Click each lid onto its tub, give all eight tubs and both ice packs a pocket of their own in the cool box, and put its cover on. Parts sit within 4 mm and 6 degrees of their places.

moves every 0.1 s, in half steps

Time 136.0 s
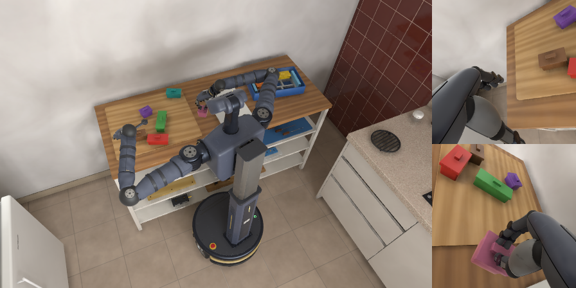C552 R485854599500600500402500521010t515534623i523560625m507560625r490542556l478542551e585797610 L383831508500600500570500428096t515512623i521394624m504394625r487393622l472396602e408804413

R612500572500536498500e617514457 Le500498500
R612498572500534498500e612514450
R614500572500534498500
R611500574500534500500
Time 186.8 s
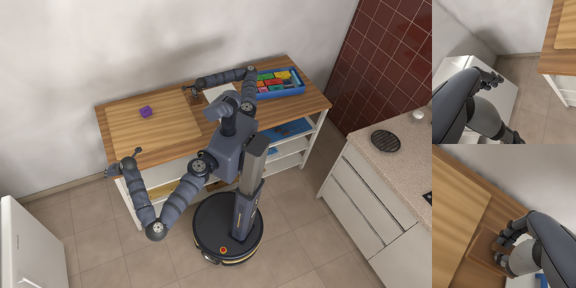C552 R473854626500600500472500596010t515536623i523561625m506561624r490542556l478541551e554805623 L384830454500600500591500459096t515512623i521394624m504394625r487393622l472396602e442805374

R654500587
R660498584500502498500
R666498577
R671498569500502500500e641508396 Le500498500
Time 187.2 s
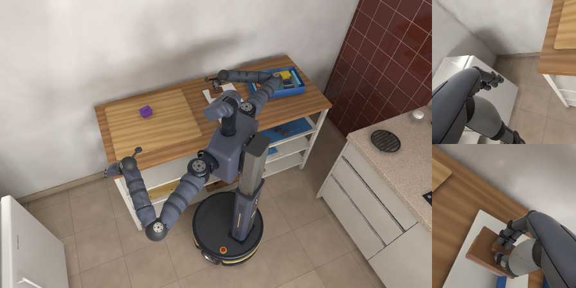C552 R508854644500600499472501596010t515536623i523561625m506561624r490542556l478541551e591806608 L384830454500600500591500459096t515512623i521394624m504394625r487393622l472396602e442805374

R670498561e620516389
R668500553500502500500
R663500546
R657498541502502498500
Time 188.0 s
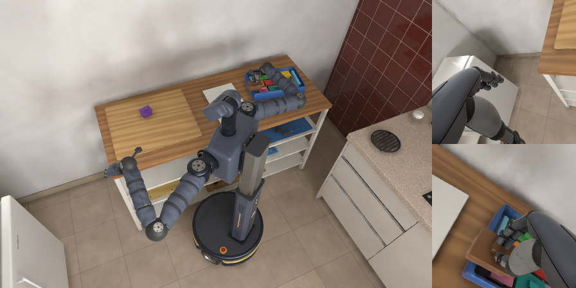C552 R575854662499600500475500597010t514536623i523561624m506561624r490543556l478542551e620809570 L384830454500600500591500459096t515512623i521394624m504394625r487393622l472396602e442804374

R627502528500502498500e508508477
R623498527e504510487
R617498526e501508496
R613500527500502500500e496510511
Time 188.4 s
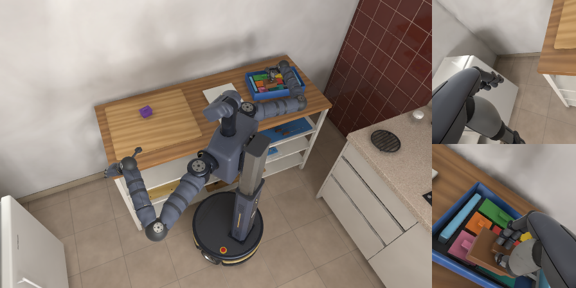C552 R598854667500600500476500597010t514535623i523560624m506561624r490543555l478542551e622811567 L384830453500600500591500459096t515512623i521394624m504394625r487393622l472396602e442804374

R609498529e492510523
R607498528
R605500528500502498500
R603500528
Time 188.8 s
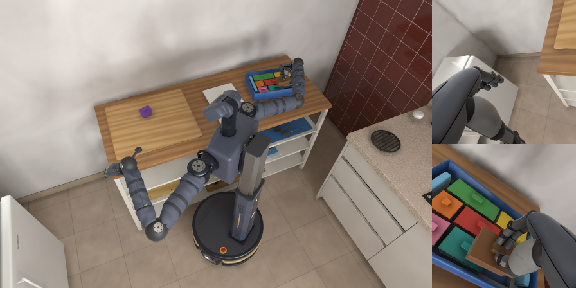C552 R625854675499600499477500597010t514535623i523560624m506561624r490543555l478542551e619813573 L384830454500600500591500459096t515512623i521394624m504394625r487393622l472396602e442804374

R591500526
R574506521
R548514514
R525516506
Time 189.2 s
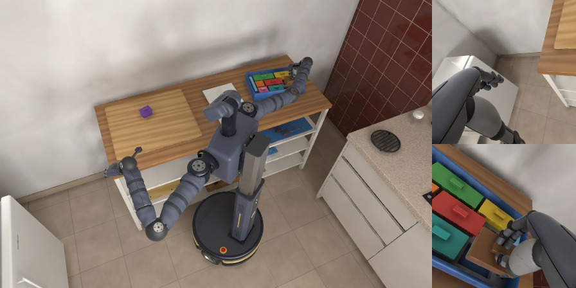C552 R638856679499600500477500597010t513535623i523560624m506561624r490543555l478542551e613813584 L384830454500600500591500459096t515512623i521394624m504394625r487393622l472396602e442804374

R510510502
hold
hold
R500500498
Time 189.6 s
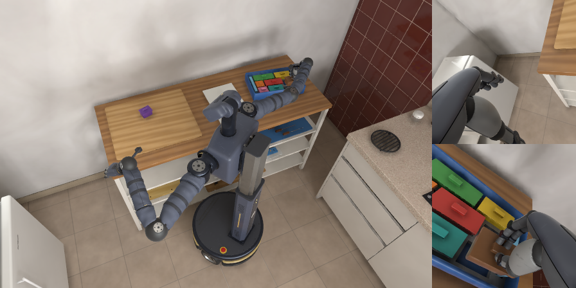C552 R639857679500600500477500597010t513535623i523560624m506561624r490543555l478542551e612813586 L384830453500600500591500459096t515512623i521394624m504394625r487393622l472396602e442804374

R500504498500502500500
R498522498502504502500
R499540496504506503500
R498548498502506502500
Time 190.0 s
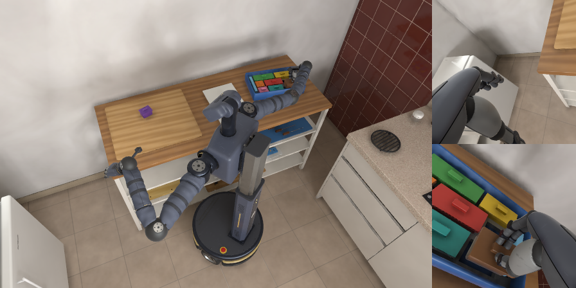C552 R639864678499600501481499598010t513535623i523560624m506561624r490543555l478542551e613816584 L384830454500600500591500459096t515512623i521394624m504394625r487393622l472396602e442804374

R500544498
R498534500
R498526500
R500520500
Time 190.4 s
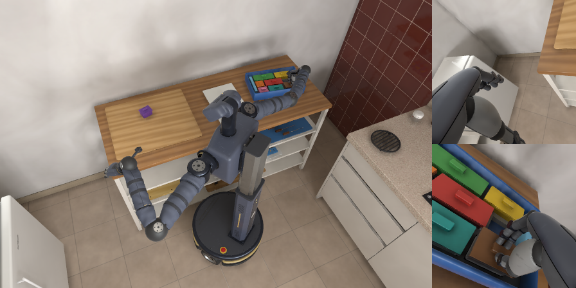C552 R639871678498600501481499598010t513535623i523560624m506561624r490543555l478542551e613820583 L384830454500600500591500459096t515512623i521394624m504394625r487393622l472396602e442804374

R500518500
R500516500
R500514500
R500508500
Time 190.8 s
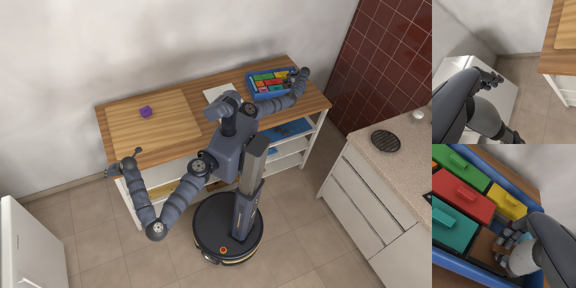C552 R639874678498600501481499598010t513536623i523560624m506561624r490543555l478542551e612822584 L384830453500600500591500459096t515512623i521394624m504394625r487393622l472396602e442804374

R500504498
hold
Rt504524490i498486495
Rt503518493i498490496m500490496
Rt501506498i499497499m500497499
R500502498t500499500i500501500m500501500
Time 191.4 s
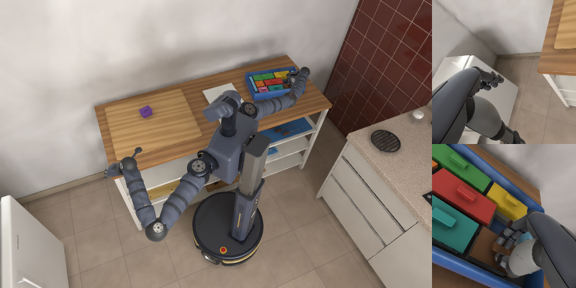C552 R638874678498600501481499598011t513535623i523561625m506562625r490543555l478542551e612822584 L384830453500600500591500459096t515512623i521394624m504394625r487393622l472396602e442804374

R500498498t500498500i501502500m500502500
R500494500t500497500i500503500m500503500
R500480500t500497500
R494464499i500501500
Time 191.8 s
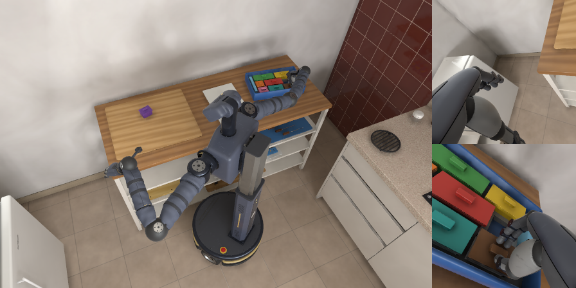C552 R638871678498600501481499598018t513531623i523564625m506565625r490543555l478542551e612821584 L384830454500600500591500459096t515512623i521394624m504394625r487393622l472396602e442804374

R477458492500498500500t501497500r500499502l500499501
R454460486500496500500t501497500i500501500r500498506l501498505
R422476479500496500500t501497501r500499504l500499503
R393492474500494500500t501498501m500501501r500497504l501499505
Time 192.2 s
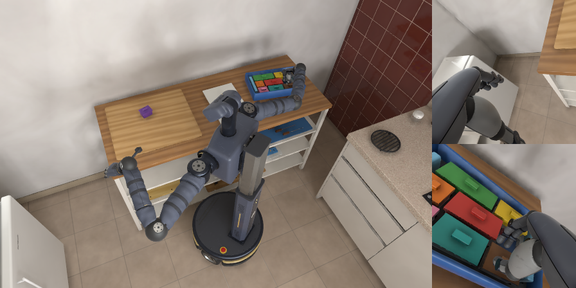C552 R626865675499600501479499598022t514528624i523565625m506565625r490541560l478540554e617819576 L384830453500600500591500459096t515512623i521394624m504394625r487393622l472396602e442804374

R377498469500492500500i500501501r500499505l501499504
R371500470500492502500
R370500468500494502500r500501503l500500502
R370500468500492502500
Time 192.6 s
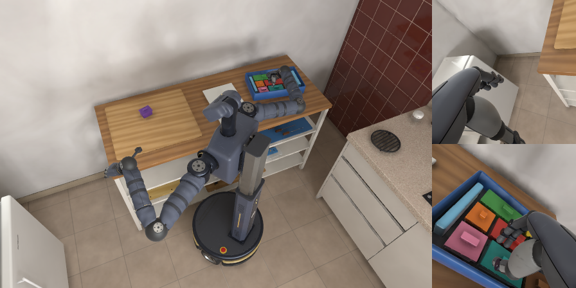C552 R598865668499600501474499597024t515527624i523566626m506566626r490540565l479539559e621817567 L384830453500600500591500459096t515512623i521394624m504394625r487393622l472396602e442804374

R370500468500492500500r500500501l500500501
R370500468500492500500
R370500468498492502500
R369500470498492502500e488496533
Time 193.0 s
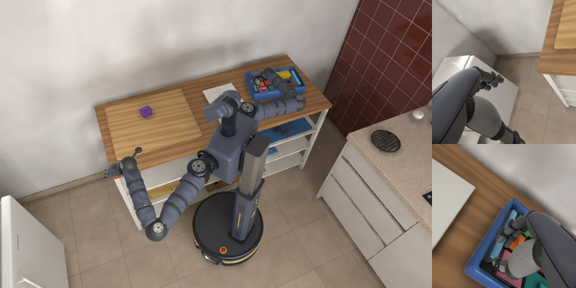C552 R570865661499600501468499595024t515527624i523566626m506566626r490540566l478539559e621813568 L384830453500600500591500459096t515512623i521394624m504394625r487393622l472396602e442804374

R371500470500494500500e483502542
R372500468500494500500e477502551
R372500468500492502500
R372500468500492502500
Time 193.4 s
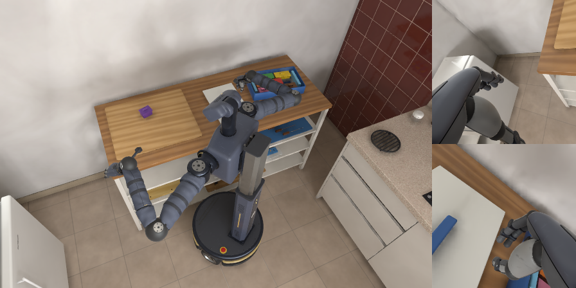C552 R541865654499600501463499593024t515527624i523566626m506566626r490540566l478539559e616813579 L384830453500600500591500459096t515512623i521394624m504394625r487393622l472396602e442804374

R372500468500494500500
R372500468498494500500
R372500468498492500500
R372500468500492500500
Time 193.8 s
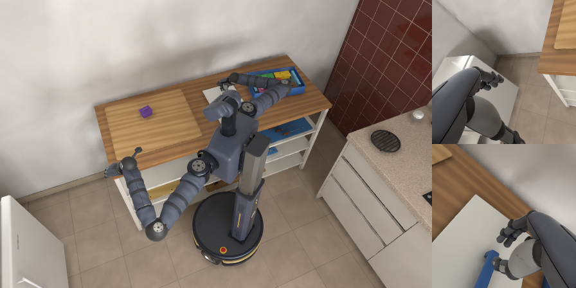C552 R517865648499600500459500591024t515527624i523566626m506566626r490540566l478539559e604810597 L384830453500600500591500459096t515512623i521394624m504394625r487393622l472396602e442804374

R372500468500494500500
R372498468500494500500
R372498468500492500500
R372500468500492502500
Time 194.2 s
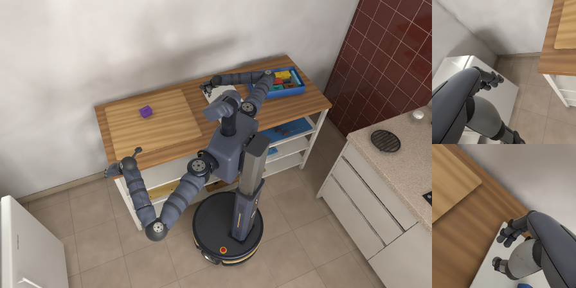C552 R485865640500600500453500588024t515527624i523566626m506566626r490540566l478539559e581806614 L384830454500600500591500459096t515512623i521394624m504394625r487393622l472396602e442804374

R372500468500492502500e376478550 Le500502500
R372500468500492500500e368478538
R372498468500494500500e366482526
R372500466500494500500e368484514
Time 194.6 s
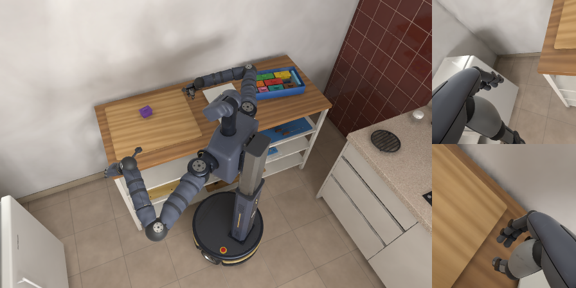C552 R457865633500600500449500586024t515527624i523566626m506566626r490540566l478539559e553802623 L384830453500600500591500459096t515512623i521394624m504394625r487393622l472396602e442804374

R372498468500492500500
R372498468500492500500
R374500466500492502500
R372500466502492502500e381502472
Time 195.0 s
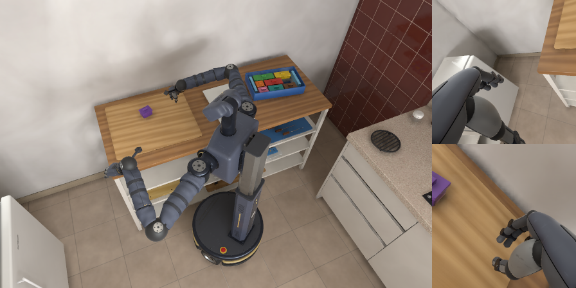C552 R429865625500600499444501583024t515527624i523566626m506566626r490540566l478539559e525801621 L384830454500600500591500459096t515512623i521394624m504394625r487393622l472396602e442804374

R372500468502494500500e377498459
R372498468500494500500
R372496468500492502500
R375498469502492502500
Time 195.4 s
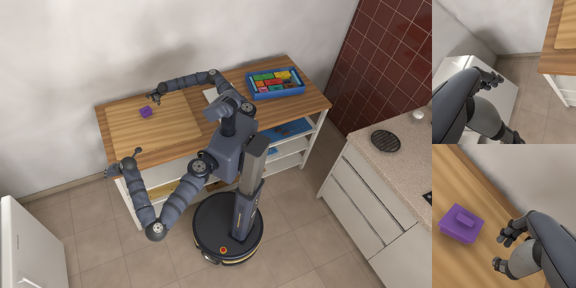C552 R401865618500600499440501580024t515527624i523566626m506566626r490540566l478539559e499802610 L384830453500600500591500459096t515512623i521394624m504394625r487393622l472396602e442805374

R391502473502494500500
R408504478502494500500
R442508486
R472510495
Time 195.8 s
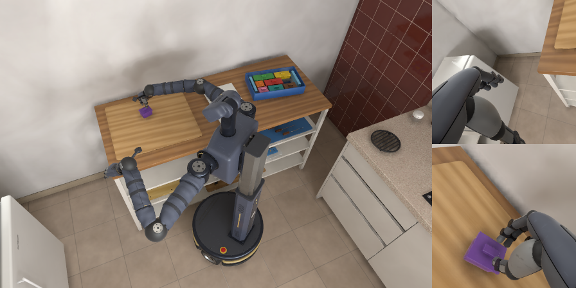C552 R384866613501600500437501578024t515527624i523566626m506566626r490540566l479539559e481807595 L384830453500600500591500459096t515512623i521394624m504394625r487393622l472396602e442805374

R491508503
R499502504500500502500
hold
hold
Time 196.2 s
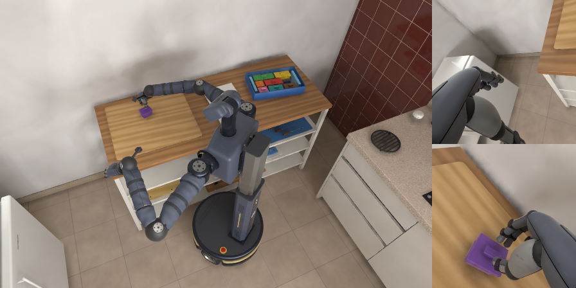C552 R384867614500600500437500578024t515527624i523566626m506566626r490540566l479539559e480808594 L384830454500600500591500459096t515512623i521394624m504394625r487393622l472396602e442805374

hold
hold
R500512502t500498500i500502500m500502500
R500524502
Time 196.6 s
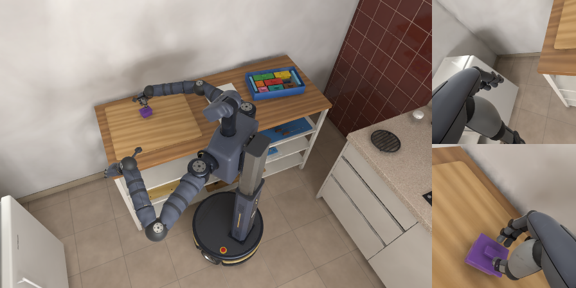C552 R384868614500600500437500578026t515526624i523567626m506567626r490540566l479539559e480808594 L384830453500600500591500459096t515512623i521394624m504394625r487393622l472396602e442805374

R500532500500498500500
R500532500e495508495
R500524500e499508496
R500512500e498506498
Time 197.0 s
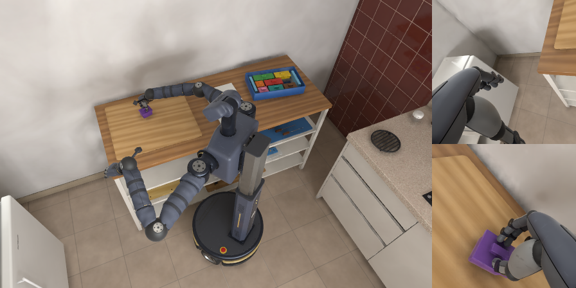C552 R383874614500600500437500577028t515525624i523568626m506568626r490540566l479539559e479811593 L384830453500600500591500459096t515512623i521394624m504394625r487393622l472396602e442805374

R502508500
hold
hold
Rt500505500i500495500m500495500
Rt500509500i500491500m500491500
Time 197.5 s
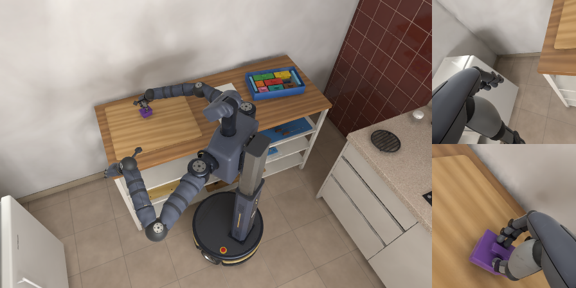C552 R383874614500600500437500577024t515526625i523566626m506566626r490540566l479539559e479811593 L384830453500600500591500459096t515512623i521394624m504394625r487393622l472396602e442805374

Rt501513497i500494498m500494498r500500499l500500499
Rt503525492i499489496m500490495r500500497l500500497
R500502500t503528488i498487495m500488494l501500497
R500486500t503525490r500500497
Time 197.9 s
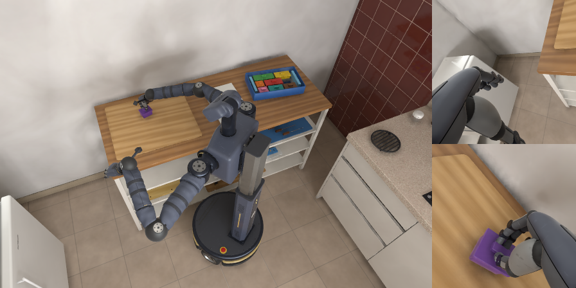C552 R384874614500600500437500577011t515535623i524561625m506561624r490540563l479539557e479811593 L384830453500600500591500459096t515512623i521394624m504394625r487393622l472396602e442805374

R500462500i498486495m499488495r500500497l501501498
R502422502l501501498
R510398504r500500497l500500498
R529416507500502500500l500500498
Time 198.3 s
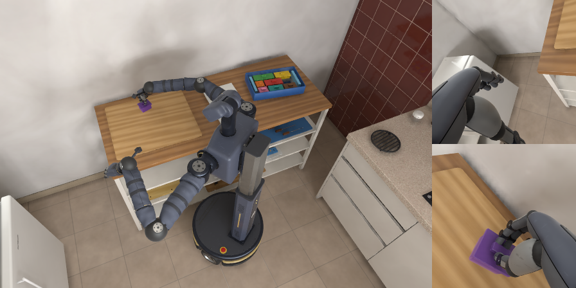C552 R385858614500600500437500577010t515535623i524561625m506561624r490540560l479540554e481804595 L384830453500600500591500459096t515512623i521394624m504394625r487393622l472396602e442805374

R554452515500506500500r500501497l500500498e549458547
R584482528500508500500
R607496536498510500500l500501498
R621500539498510498500r499501499
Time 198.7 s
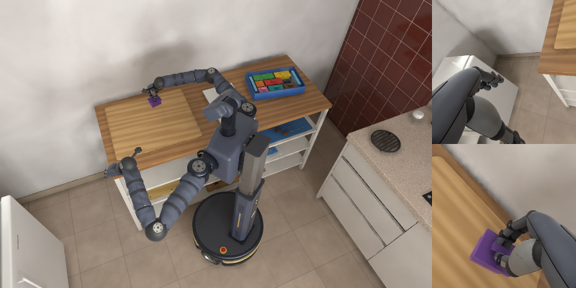C552 R401854619500600500441500581010t515535623i524561625m506561624r491541557l479540552e497798608 L384830453500600500591500459096t515512623i521394624m504394625r487393622l472396602e442805374

R625498541500510498500
R625500539500510500500e611488549
R627500542498510500500r500501499l500501499
R629500542498510498500
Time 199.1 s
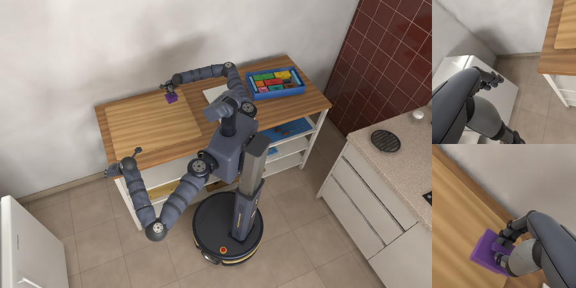C552 R431854629500600500448500586010t515535623i524561625m506561624r490542556l478542551e521796620 L384830453500600500591500459096t515512623i521394624m504394625r487393622l472396602e442805374

R630500544500512498500
R632500545500512498500
R634500545498510500500e630510502
R637500543498510500500e634512490
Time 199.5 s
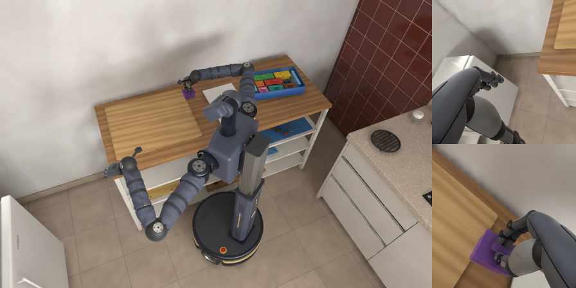C552 R457854638500600500455500589010t515535623i524561625m506561624r490542556l478542551e549798623 L384830454500600500591500459096t515512623i521394624m504394625r487393622l472396602e442805374

R639500542500510500500
R641500542500510498500
R643498542500512498500
R645500541500512498500
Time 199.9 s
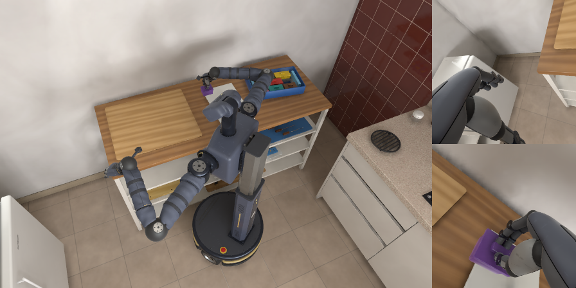C552 R491854649500600500463500593010t515535623i524561625m506561624r490542556l478542551e578804616 L384830454500600500591500459096t515512623i521394624m504394625r487393622l472396602e442805374

R648500537500510500500
R650500536498510500500e607540421
R651498534500512498500e591540418
R649500529500512498500e581534414
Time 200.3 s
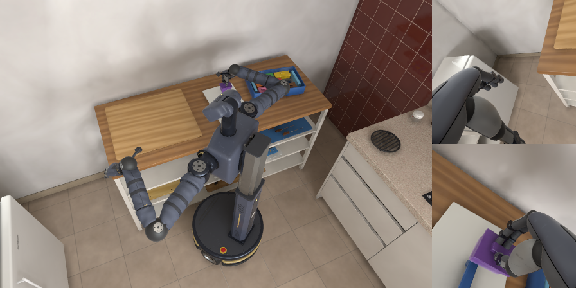C552 R524854656500600500471500596010t515535623i524561625m506561624r490542556l478542551e601812599 L384830454500600500591500459096t515512623i521394624m504394625r487393622l472396602e442804374

R650500527500510500500e570530412
R648498525500510500500e554530418
R646498525500512500500e546522423
R644500522500512498500e533516435
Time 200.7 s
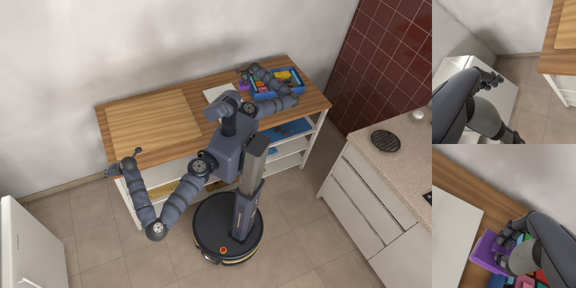C552 R556854662499600500479500598010t515535623i524561625m506561624r490542556l478542551e614818581 L384830453500600500591500459096t515512623i521394624m504394625r487393622l472396602e442805374

R641500520500510498500e526514442
R637500517500510500500e521512449
R637500517500510500500e515508460
R635498517500510498500e511502469
